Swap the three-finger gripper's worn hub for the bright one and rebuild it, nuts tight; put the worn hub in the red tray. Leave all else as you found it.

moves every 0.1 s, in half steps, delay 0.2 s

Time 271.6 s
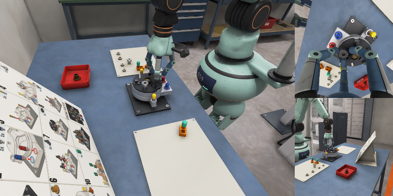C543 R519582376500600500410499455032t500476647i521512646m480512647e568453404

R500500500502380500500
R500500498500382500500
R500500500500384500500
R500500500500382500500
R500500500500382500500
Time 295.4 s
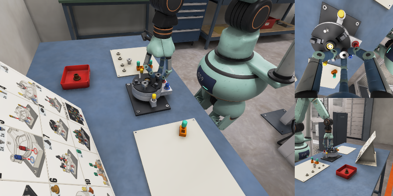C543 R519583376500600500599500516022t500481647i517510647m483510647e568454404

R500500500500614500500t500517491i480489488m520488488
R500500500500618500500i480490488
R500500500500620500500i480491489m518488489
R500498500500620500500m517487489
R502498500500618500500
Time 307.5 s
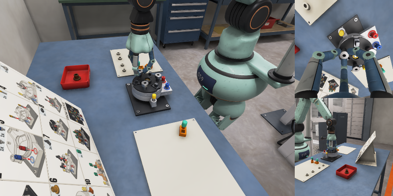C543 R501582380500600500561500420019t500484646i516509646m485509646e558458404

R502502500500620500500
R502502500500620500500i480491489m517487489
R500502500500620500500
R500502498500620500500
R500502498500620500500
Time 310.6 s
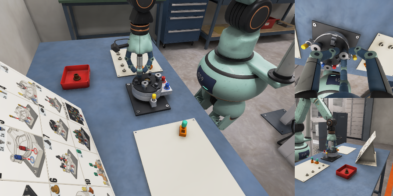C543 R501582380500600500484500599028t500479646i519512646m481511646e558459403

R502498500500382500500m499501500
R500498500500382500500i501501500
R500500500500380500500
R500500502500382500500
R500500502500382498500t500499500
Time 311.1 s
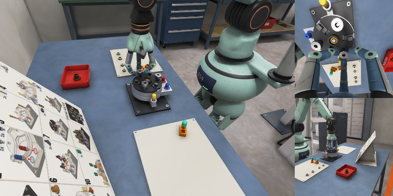C543 R501582380499600500404499529031t500477646i520512646m480512646e559458404

R500500500500380498500
R500500500500382500500
R500500500500382500500
R500500500500382500500
R500500500500380500500
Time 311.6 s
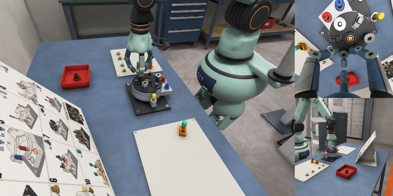C543 R501582380500600500431500427032t500476646i520512646m480512646e558458404

R500500500500382500500
R500500500500382500500
R500500500500384500500
R500500500500380500500
R500500500500382500500
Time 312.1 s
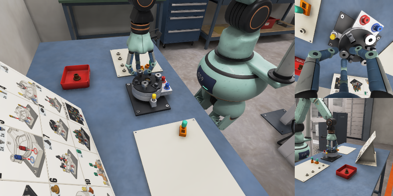C543 R501582380500600500535500406032t500476646i520512646m480512646e558458404

R500500500500380500500
R500500500500382500500
R500500500500392500500
R500500500500430500500
R500500500500474502500
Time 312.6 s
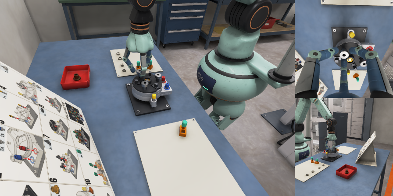C543 R501582380500600500599500489032t500476646i520512646m480512646e558458404

hold
R500500500500500500500
hold
Rt500504500i497498500m504498500
R500500500500502500500
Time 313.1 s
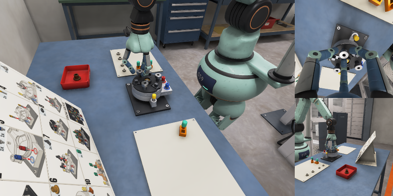C543 R501582380500600500599500510032t500476646i520512646m480512646e558458404

R500500500500504500500m504498500
Rt500504500i497498500m504498500
R500500500500502500500t500504500i497498500m504497500
R500500500500504500500m499500500
R500500500500512500500t500502499i497498499m504497498
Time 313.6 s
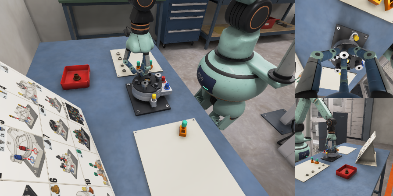C543 R501582380500600500600500509023t500481646i517510646m483510647e558458404

R500502500500552500500t500508496i490494494m512493493
R500502500500594500500t500510494i486492492m516491491
R500500500500612500500t500510495i485493492m515491492
R500500500500616500500t500511494i483493491m516489491
R500498500500618500500t500513494i481492490m517488490
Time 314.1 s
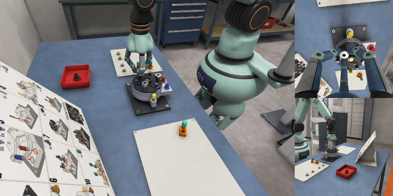C543 R501582380500600500592500460019t500483645i516508645m485510646e558458404

R500498500500618500500i480492489m517488489
R500500500500620500500
R500500500500620500500t500514493
R500498500500620500500
R500498500500618500500
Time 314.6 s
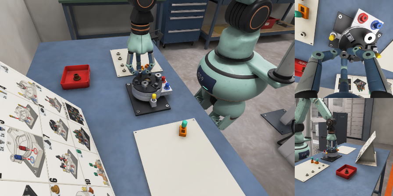C543 R501582380500600500505500400019t500483645i516508645m486509646e558458404

R500500500500616500500
R500500500500616500500
R500498500500620500500
R498498500500618500500
R498500500500620500500
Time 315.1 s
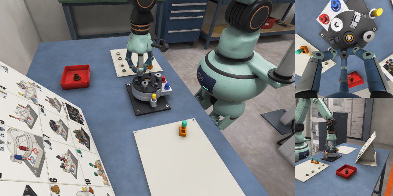C543 R501582380500600500413500451019t500483645i516508645m486509646e558458404

R500498500500618502500
R500498500500620502500i481493489m517488489
R498500500500620500500
R498500500498618500500
R500498500500618502500
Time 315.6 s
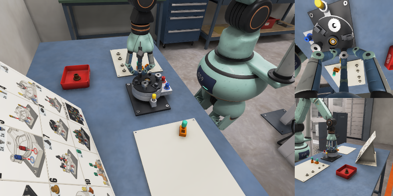C543 R501582380500600500417500556019t500483645i515508645m485509646e558458403

R500498500500620500500
R500500500500618500500
R500498500500620500500
R500498500500608500500
R500500500500570500500
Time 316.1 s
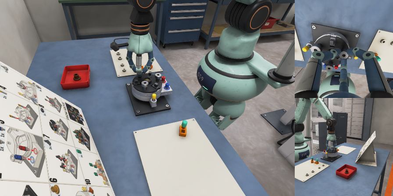C543 R501582380500600500514500599019t500483645i515509645m485508646e558458404

hold
R500498500t500512495i485494493m516490492
Rt500509496i487496495m513492494
hold
Ri487496494m513492493
Rt500505498i493498497m507495497
Rt500501500i500499500m500499500
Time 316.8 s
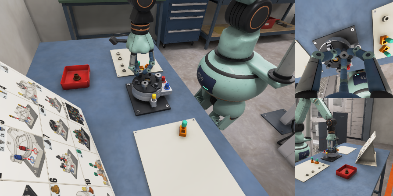C543 R501582380500600500553500585020t500483646i515509646m484509646e558458404

R500500500500498500500t500498500i502501500m498501500
R500500500500496500500t500496500i503502500m497502500
R500500500500470500500
R500500500500426500500
R500500500500394500500t500498500i501501500m498501500
R500500500500384500500i502501500
R500500500500382500500
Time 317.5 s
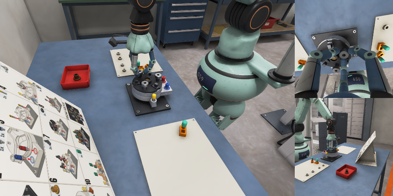C543 R501582380500600500527500596027t500479646i518511646m481511647e558458404

R500500500500382500500t500499501m499501500
R500500500500380500500
R500500500500380500500
R500500500500380500500
R500500500500380500500
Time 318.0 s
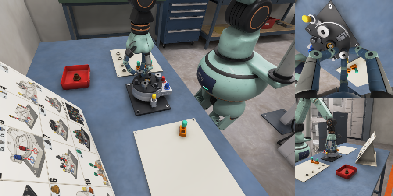C543 R501582380500600500427500568031t500477647i520512646m480512647e558458403

R500500500500384500500
R500500500500382500500
R500500500500380500500
R500500500500382500500
R500500500500382500500
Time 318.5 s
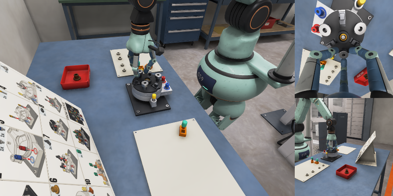C543 R501582380499600500407499464031t500477647i520512646m479512647e558458404

R500500500500380500500
R500500500502384500500
R500500500502384500500
R500500500500380500500
R500500500500380500500
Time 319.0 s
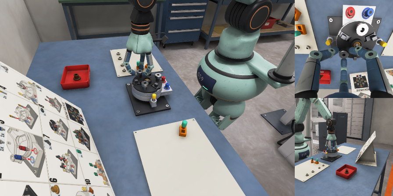C543 R501582380500600500491500400031t500477647i520512646m479512647e558458404

R500500500500382500500
R500500500500382500500
R500500500500380500500
R500500500500380500500
R500500500500408500500
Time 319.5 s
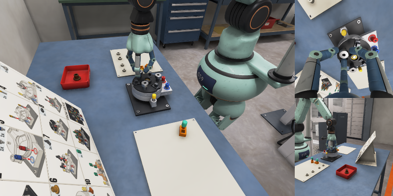C543 R501582380500600500585500448031t500477647i520512646m479512647e558458404

R500500500500458500500
R500500500500490500500
hold
hold
Rt500506500i497498501m505497500
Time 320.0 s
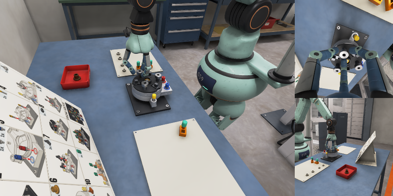C543 R501582380500600500599500510031t500477647i520512646m479512647e558458404

R500500500500502500500
R500500500500504500500t500506500
R500500500500504500500i495497500m505497500
R500500500500504500500t500501499i495497499m501499499
R500500500500512500500t500503499i498498499m502499499
R500500500500552500500t500509496i491495495m509494495
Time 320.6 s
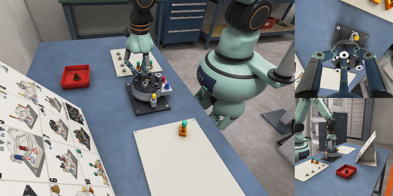C543 R501582380500600500600500508023t500482647i518510647m483510647e558458404

R500500500500594500500t500515493i484491491m517490491
R500500500500612500500
R500500500500616500500t500515493i482491490m517489490
R500500500500618500500t500516492i480491488m518488488
R500500500500618500500t500517492i479491488m518487488
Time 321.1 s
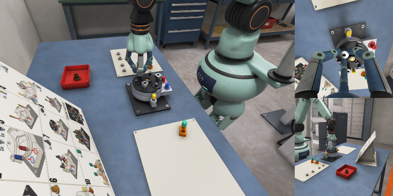C543 R501582380500600500587500450019t500483646i517508647m486509646e558458404

R500500500500618500500
R500500500500618500500i479491488
R500500498500618500500
R500498498500620500500
R500500498500620500500
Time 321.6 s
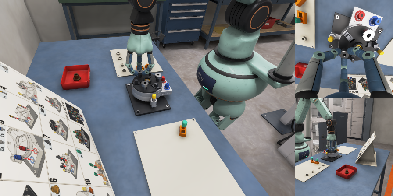C543 R501582380499600500495500400018t500484646i516508646m486509646e558458404

R500500498500618500500
R498498498498618500500
R498500500498620500500
R498500500500618500500
R498498498500618500500
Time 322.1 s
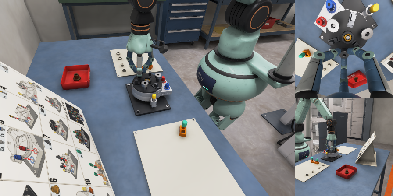C543 R501582380500600500408500461018t500483647i516508646m485508646e558458403

R498500500500620502500
R498500500500620502500
R498498500500618500500
R498500500500618500500
R498500500500616500500
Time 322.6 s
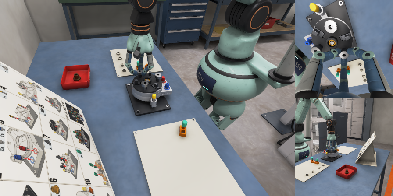C543 R502582380500600500424500565018t500483647i516509646m485508646e558458403

R498500500500618502500
R498500502500620502500
R500498502500608500500
R500500502500570500500
Ri480491489m519487488
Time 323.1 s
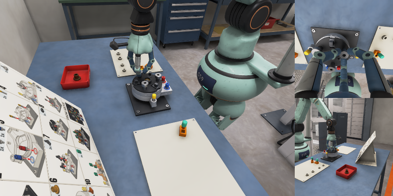C543 R501583380500600500525500597018t500484647i515509646m485509646e558458404

R500498500500504500500
hold
Rt500513494i485493492m515490492
R500500502502498500500t500504498i495497498m505496498
R500500502502496500500t500499500i501500500m499500500
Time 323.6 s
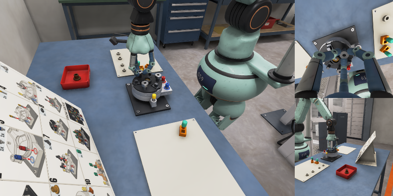C543 R501583380500600499554501584018t500484647i515509646m485508646e558458404

R500500500500496500500t500497500i503501500m498501500
R500500500500488500500t500495500i504503500m496503500
R500500502500448500500t500494500i505503500m495503500
R500500500500406500500i503502500
R500500500500386500500m498501500
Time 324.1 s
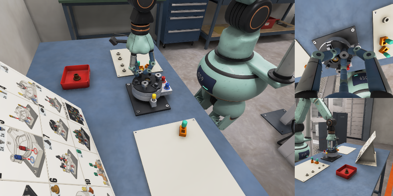C543 R501582380500600500549500587025t500480647i518510646m482510647e558458403

R500500500500384500500
R500500500500380500500m501500500
R500500500500380500500
R500500500500382500500
R500500500500382500500
